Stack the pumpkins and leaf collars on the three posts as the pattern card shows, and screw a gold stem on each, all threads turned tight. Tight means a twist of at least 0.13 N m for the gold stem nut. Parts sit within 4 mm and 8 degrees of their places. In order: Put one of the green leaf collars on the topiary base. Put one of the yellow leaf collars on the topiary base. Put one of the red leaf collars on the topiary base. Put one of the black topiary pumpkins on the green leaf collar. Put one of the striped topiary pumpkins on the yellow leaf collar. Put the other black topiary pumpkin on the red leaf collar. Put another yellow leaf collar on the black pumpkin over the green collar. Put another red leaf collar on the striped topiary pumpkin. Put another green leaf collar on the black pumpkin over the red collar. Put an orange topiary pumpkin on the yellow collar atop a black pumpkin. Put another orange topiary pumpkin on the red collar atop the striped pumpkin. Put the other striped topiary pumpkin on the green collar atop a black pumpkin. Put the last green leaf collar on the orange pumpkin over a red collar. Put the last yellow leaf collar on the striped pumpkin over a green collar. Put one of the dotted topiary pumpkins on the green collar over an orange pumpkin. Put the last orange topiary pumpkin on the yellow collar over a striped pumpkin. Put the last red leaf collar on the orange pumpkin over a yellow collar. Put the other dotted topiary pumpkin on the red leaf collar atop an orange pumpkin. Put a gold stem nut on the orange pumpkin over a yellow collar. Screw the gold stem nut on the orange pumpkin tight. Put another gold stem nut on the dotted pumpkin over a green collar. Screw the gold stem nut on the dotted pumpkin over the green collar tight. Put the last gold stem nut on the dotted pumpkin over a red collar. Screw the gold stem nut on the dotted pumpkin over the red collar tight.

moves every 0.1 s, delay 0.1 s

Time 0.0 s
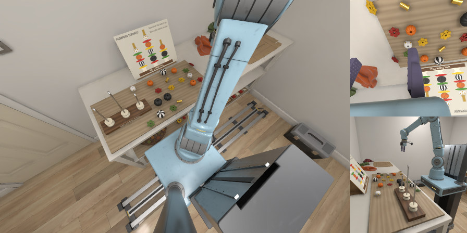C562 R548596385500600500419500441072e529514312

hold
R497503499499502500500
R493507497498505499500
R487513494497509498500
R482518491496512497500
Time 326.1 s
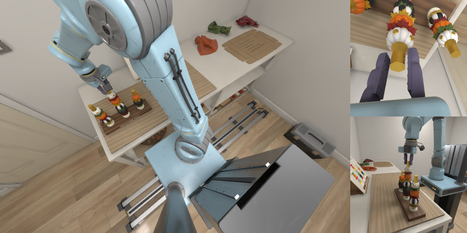C562 R420605337500600500479500402027e486518304

R506500500500448500500
R506500501500449500500
R506500502500449500500
R505500503500449500500
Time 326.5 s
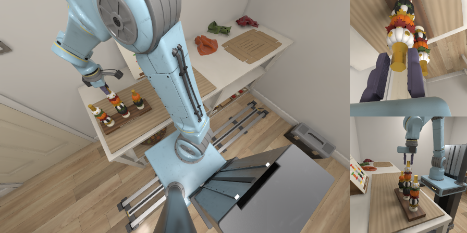C562 R423606337500600500545500411027e488518306

R504500504500450500500
R501500505500450500500e501500504
R498500506499450500483
R498500504499465500500
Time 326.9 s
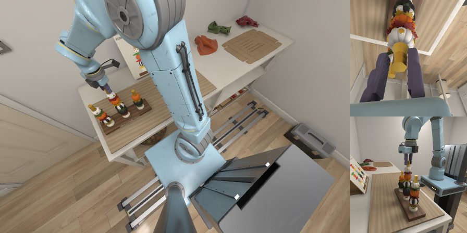C562 R424606339500600500597500475027e490518309

R499500502500488500500
R499500500500515501500
R498500498500538501500
R498500497500549500500
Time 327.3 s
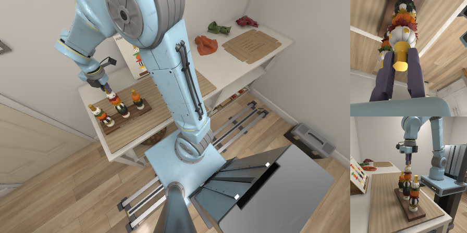C562 R423606339500600499595500470018e490518310

R497500498500552499500
R497500498500552499500
R497500499501552500500
R497500499501553500500
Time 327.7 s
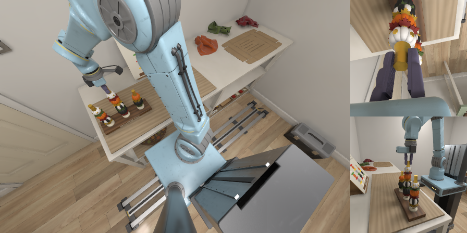C562 R422606338500600500539500408018e487518306

R496500500500552499500
R496500501500552499500
R496500502500553500500
R497500502500553500500
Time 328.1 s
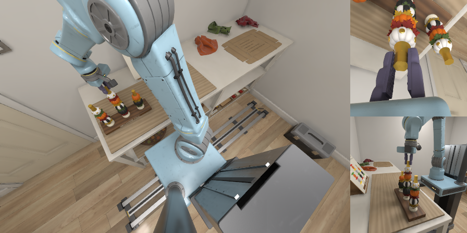C562 R421606338500600500472500404018e485518304

R497500503500554500500
R498500503500554500500
R498500504500554500500
R499500504500555500500
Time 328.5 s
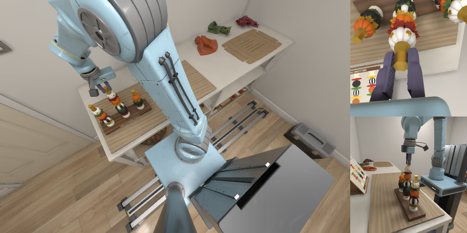C562 R419606339500600500411500454018e483519302

R500500504500555500500
R500500504500554500500
R501500504500554500500e492503490
R502500503500554500500
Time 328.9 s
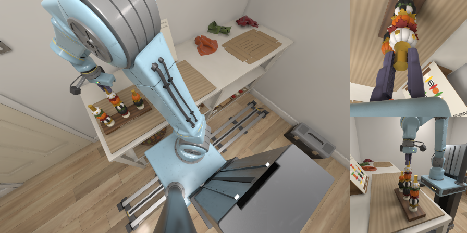C562 R419606341500600500410500543018e479520298

R502500503500556500500
R503500502500557500500
R503500502500557500500
R503500501500557500500
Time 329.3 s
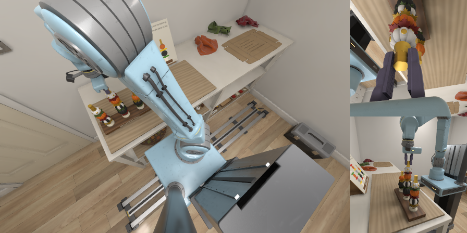C562 R420606342500600500462500593018e477520295

R503500500500556500500
R503500499500546500500
R501500499500525501500
hold
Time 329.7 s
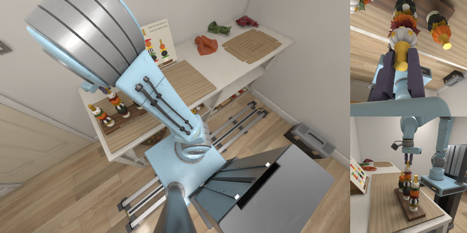C562 R422606342500600500534500594017e475521290

hold
R499500500500498500510
R498500501500492500500
R497500503500474500500
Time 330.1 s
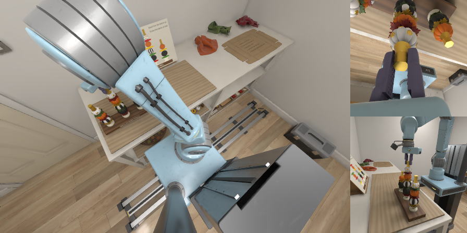C562 R422606342500600500531500595026e475521291

R496501504500456500500
R495501503500447500500
R494500500500444500500
R494499497500444500500
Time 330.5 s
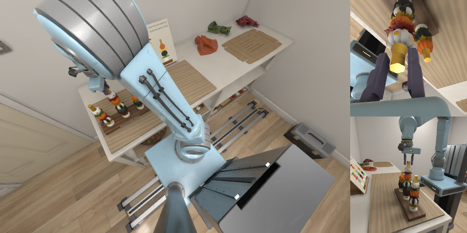C562 R420606343500600500468500595028e476521295

R495500496500444500500
R496500495500443500500
R497500494500443500500
R499500494500443500500
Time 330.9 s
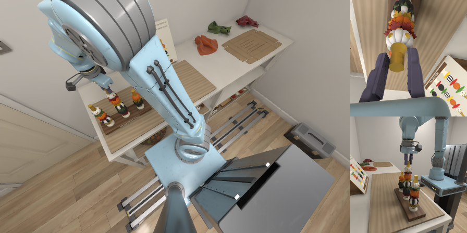C562 R418606341500600500408500539028e478520299

R500500494500444500500
R501500494500444500500
R502500494500445500500
R503500495500445500500
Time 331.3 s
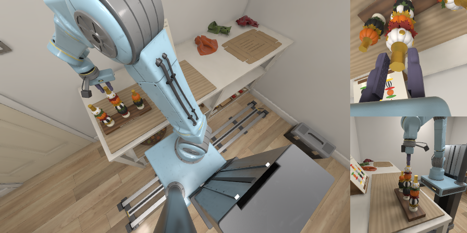C562 R418606338500600500410500457028e481519302

R504500495500446500500
R505500496500447500500
R506500498500447500500
R506500499500448500500
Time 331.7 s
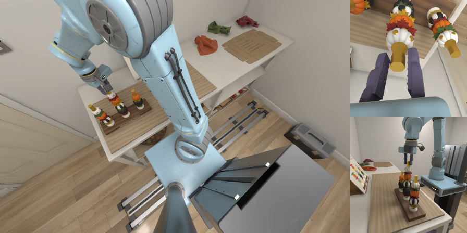C562 R420606337500600500469500405028e485518304

R506500500500449500500
R506500501500448500500e505498502
R505500502500448500500
R504500502500448500500
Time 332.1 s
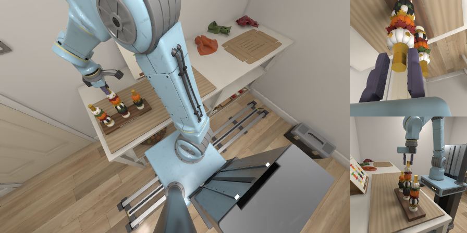C562 R423606337500600500545500411028e488518306

R504500505500448500500
R502499506500448500500
R499500506500450500482
R498500504500467500500
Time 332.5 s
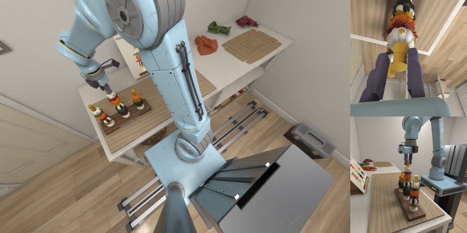C562 R424606339500600500597500476026e490518310

R499500501500490500500
R498500499500517501500
R498500498500540501500
R497500497500551500500
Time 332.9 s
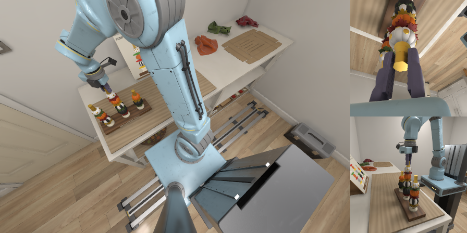C562 R423606339500600500592500460018e489518309

R497500498500553500500
R497500498500553500500
R496500499500553500500
R496500499500553500500
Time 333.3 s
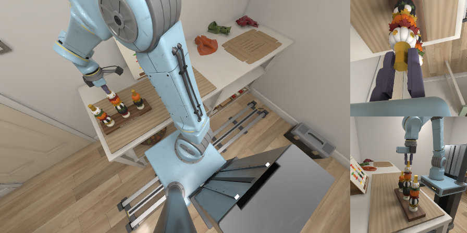C562 R422606338500600500537500407018e487518307

R496500500500552500500
R496500501500553500500
R496500502500554499500
R496500502500555499500
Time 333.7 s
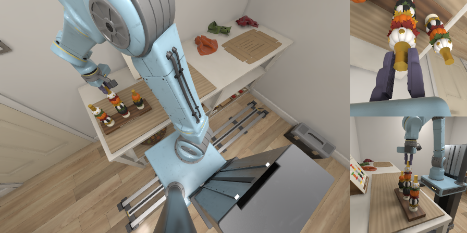C562 R421606338500600500471500404018e486518305

R497500503500555500500
R497500504500555500500
R498500504500554500500
R499500504500554500500e492502490
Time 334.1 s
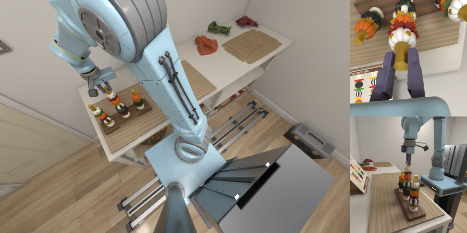C562 R419606339500600500410500456018e483519303

R499500504500554500500
R500500504500554500500
R501500504500554500500
R502500504500555500500
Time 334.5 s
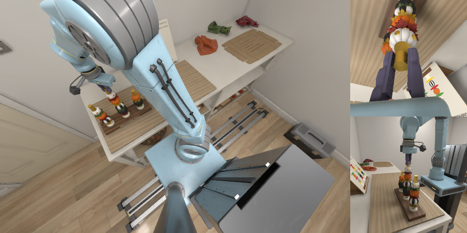C562 R419606341500600500410500545018e479520298

R502500503500556500500
R503500502500557499500
R503500502500557500500
R503500501500556500500
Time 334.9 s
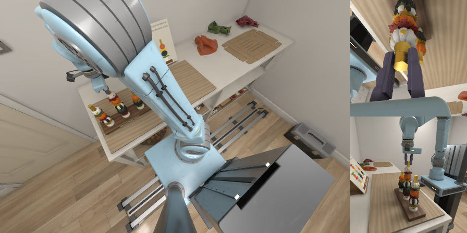C562 R420606342500600500464500593018e477520295

R503500500500557500500
R502500499501544500500
R501500499501522500500
hold
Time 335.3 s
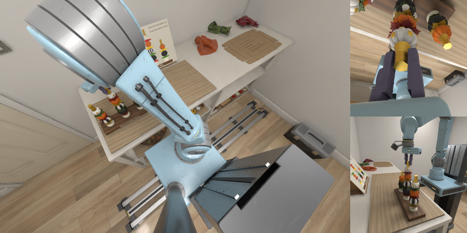C562 R422606342500600500533500594018e475521291

hold
R499500500500497501510
R498500501500492500509
R497501503500475500500
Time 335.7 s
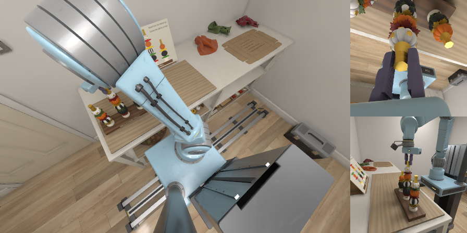C562 R422606342500600500533500595022e475521291

R496501504500456500500
R496500503500447500500
R494500500500444500500
R494500497500443500500
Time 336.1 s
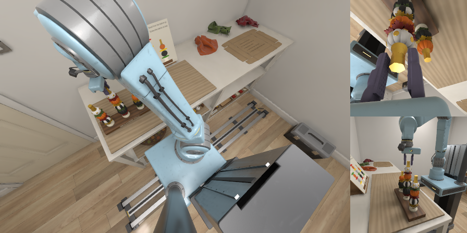C562 R420606343500600500469500595027e476521295

R495500496499443500500
R496500495499444500500
R497500494500443500500
R498500494500444500500
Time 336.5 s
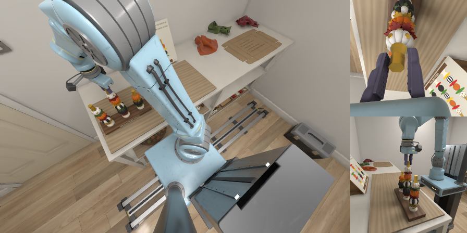C562 R418606341500600500404500528027e479520300

R500500494500444500500
R501500494500444500500
R502499494500445500500
R503500495500446500500
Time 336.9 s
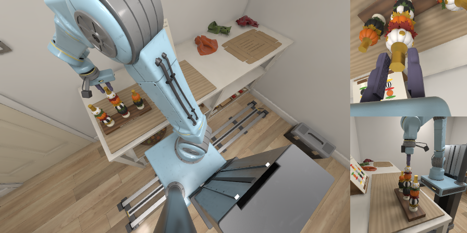C562 R418606338500600500410500457027e481520302

R504500496500446500500
R505500496500446500500
R506500497500447500500
R506500499500448500500e507498501
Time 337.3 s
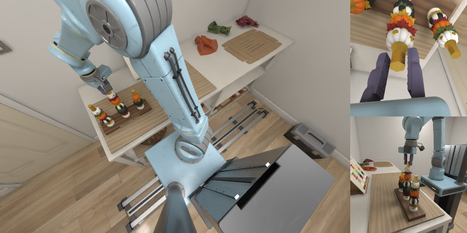C562 R420606337500600500479500402027e486518305

R506500500500448500500
R506500500500448500500
R506500503500448500500
R505500504500449500500
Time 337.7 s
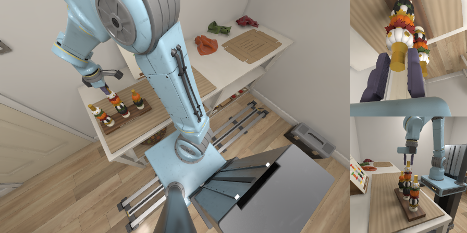C562 R423606337500600500546500411027e488518306

R503500504500449500500
R501500505499449500500
R499500506499450500483
R498500505500467501500
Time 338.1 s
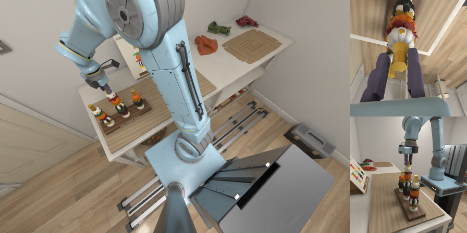C562 R424606339501600500595499468027e490518309

R499500502500490501500
R499500499500517500500
R498500498500540500500
R497500498500551500500
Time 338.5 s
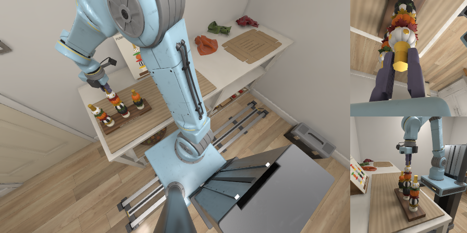C562 R423606339500600500591500459018e489518310

R497500498500552500500
R497500498501552500500
R497500498501552500500
R497500499500552500500
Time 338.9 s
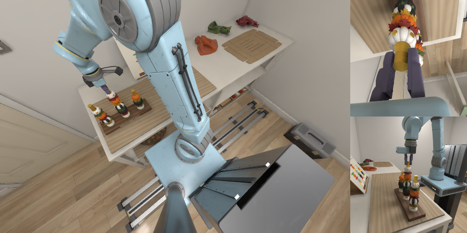C562 R422606338500600500545500411018e488518308

R496500501500552500500
R496500501500552500500
R496500502500552499500
R497500502500553499500
